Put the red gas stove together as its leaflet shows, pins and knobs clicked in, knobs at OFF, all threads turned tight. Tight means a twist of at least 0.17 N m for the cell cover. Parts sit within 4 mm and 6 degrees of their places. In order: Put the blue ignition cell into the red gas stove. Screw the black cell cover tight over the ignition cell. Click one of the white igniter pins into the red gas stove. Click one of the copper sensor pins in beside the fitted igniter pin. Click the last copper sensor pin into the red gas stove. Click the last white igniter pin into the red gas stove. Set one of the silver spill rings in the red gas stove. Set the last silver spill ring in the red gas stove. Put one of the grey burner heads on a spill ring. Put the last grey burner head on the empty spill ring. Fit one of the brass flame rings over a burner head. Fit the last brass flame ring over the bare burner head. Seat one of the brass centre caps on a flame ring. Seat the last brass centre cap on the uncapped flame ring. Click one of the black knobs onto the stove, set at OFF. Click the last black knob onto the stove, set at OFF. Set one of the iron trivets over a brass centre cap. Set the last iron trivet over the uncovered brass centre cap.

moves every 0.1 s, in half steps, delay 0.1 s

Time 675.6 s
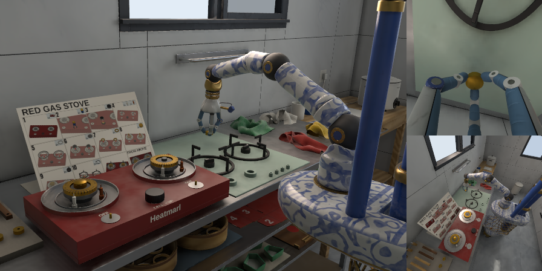C519 R511631651497600504420500440028t500479646i519511646m482511646e567548591

R501472400
R501474400
R501474400
R500474398
R500476398
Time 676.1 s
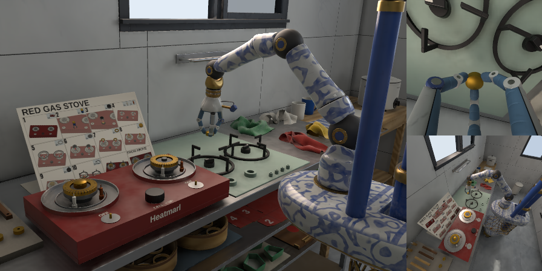C519 R511624624497600504420500440027t500479646i519512646m482511646e572530575

R501476400
R499474401
R501474400
R501474400
R501474402
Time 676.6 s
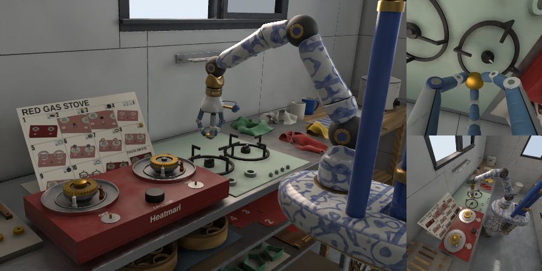C519 R511617597497600504420500440027t500479646i519512646m482511646e578520560

R500476411
R501480423
R500484443
R500490464
R500494480
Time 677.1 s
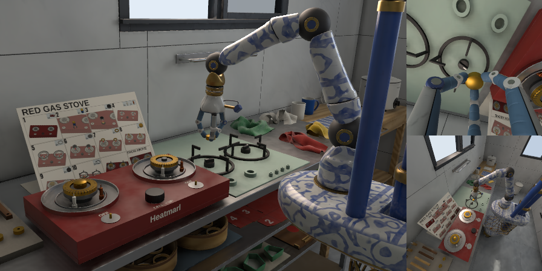C519 R511613579497600504420500440027t500479646i519512646m482511646e583516552

hold
hold
hold
R500498500498500500500
Ri481488490m520486488 B500505500
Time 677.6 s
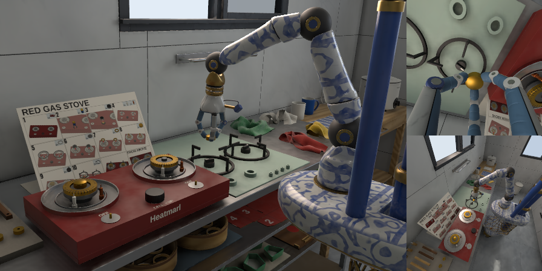C519 R512612578497600503420500440027t500479646i519512646m482511646e583516552

B500513500
R498500498 B500522500
B500530500
B500537500
B501543500
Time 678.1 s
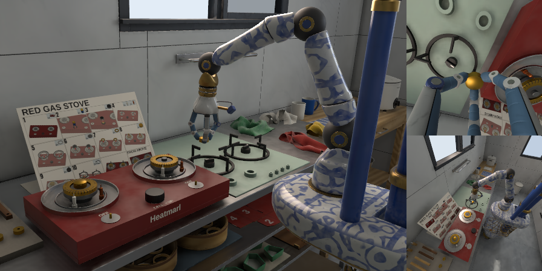C519 R503612568497600503420500440027t500479646i519511646m481511646e574516542

B501546500
B500548500
B500548500
B500546500
B501542500
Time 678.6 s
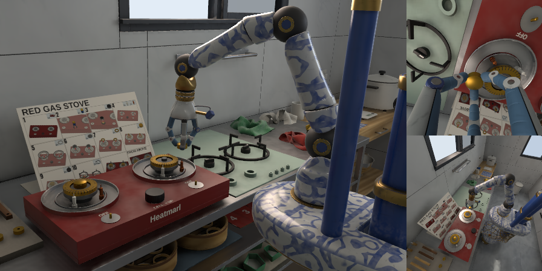C519 R485612550497600503420500440027t500479646i519511646m481511646e557516524

B500537500
B500530500
B500522500
B500513500
hold
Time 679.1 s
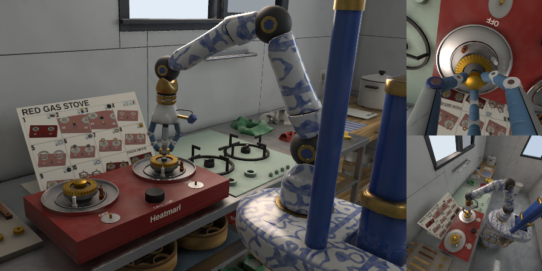C519 R474612539497600503420500440027t500479646i519511646m481511646e546516513

hold
hold
hold
R500506500
R503512504502500500500
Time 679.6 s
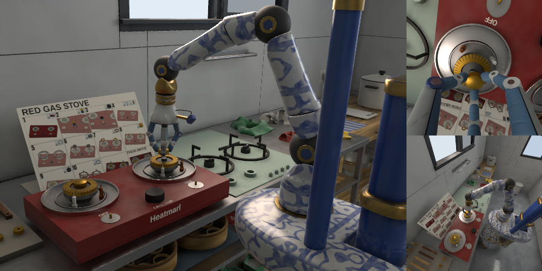C519 R475613539497600503420500440027t500479646i519511646m481511646e546516513

R505514503502500502500
R504514501
R502510502
R500508502
R500506502
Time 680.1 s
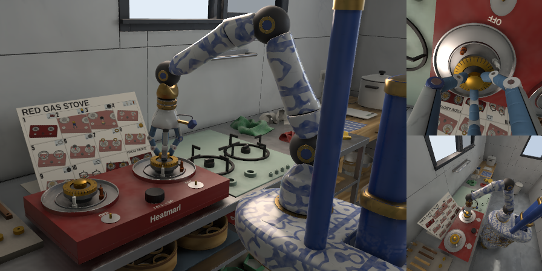C519 R475616540496600504420500440027t500479646i519511646m481511646e546516514

R500504500
R500506500
R500512500
R500514500i482487490m520486488
R500516500
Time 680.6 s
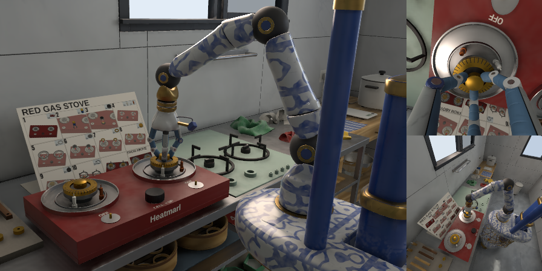C519 R475618540496600504420500440027t500479646i519511646m482510646e545517514

R500520500
R500520500
Ri481490490m521490488
hold
R500512500
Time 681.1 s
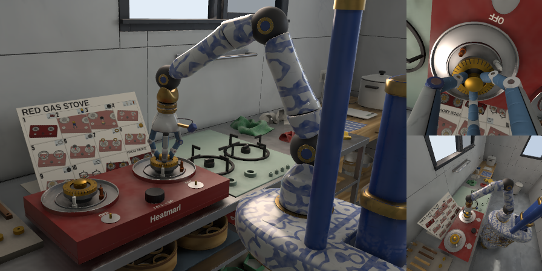C519 R475619540496600504420499440027t500479646i518511644m481509646e544517514

R500506500
R500500500
R500496500
R500496500
hold
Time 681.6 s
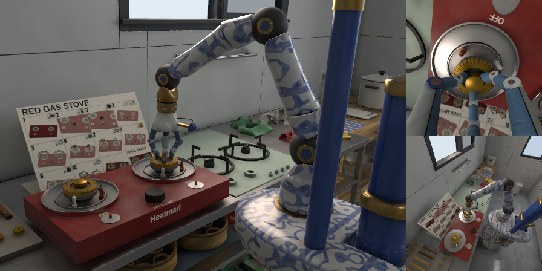C519 R475618540497600504420500440027t500479646i519511645m481510646e545517514

hold
Rt500508497i490494496m511494496
R500496498t500500501i499500500m500499500
Rt500499500i501500500m499500500
R500494500t500499499i501501499m499501499
R500492500t500499499i502501500m499501500
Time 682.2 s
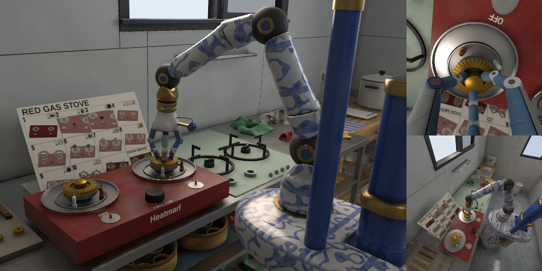C519 R475618540496600504420500440031t500476647i520512646m479510646e545517514

R500490500t500498499m498502499
R500484500t500498500i502501500
R500478502i501501500m499501500
R500480502t500498500m499501500
R500486500i501501501m499502501
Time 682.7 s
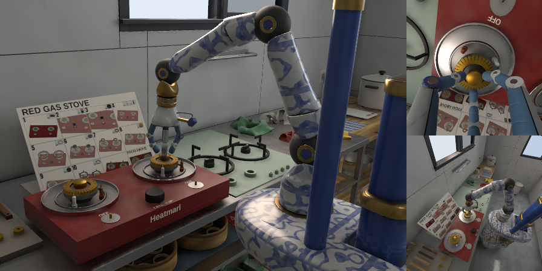C519 R475613540496600504420500440036t500474646i522513646m477512646e547516513

R500492500i502501501m499502501
Rt500499501
Rm499501500
hold
Rt500503500i498499500m502499500
Rt500508500i493496500m507496500
Rt500513500i490494500m510494500
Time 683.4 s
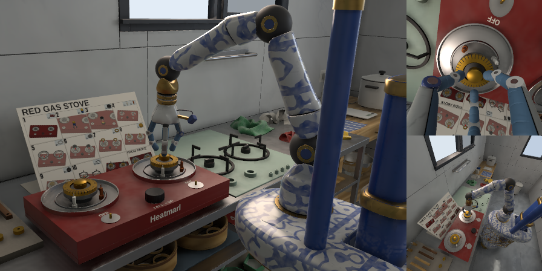C519 R475612540496600504420500440038t500473647i523514646m477514646e547516513

Rt500512500i490494500m510494500
Rt500511500i490494500m510494500
Rt500512494i485491492m514492492
Rt500502500i499499500m501499500
Rt500501500i499499500m502499500
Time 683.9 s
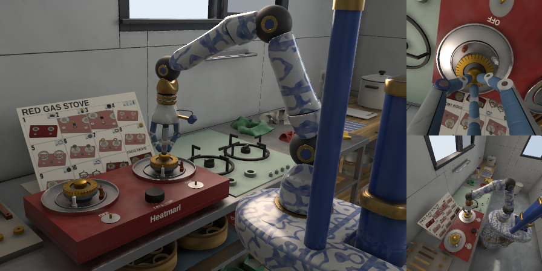C519 R475612540496600504420500440001t500492645i507504644m492504644e547516513

Rt500506498i493496497m507496497
Rt500500501i501501502m499501502
Rt500506497i492496496m507496496
Rt500501500i499499500m501500500
R500500500t500498501i501500501m499501501
R500504500
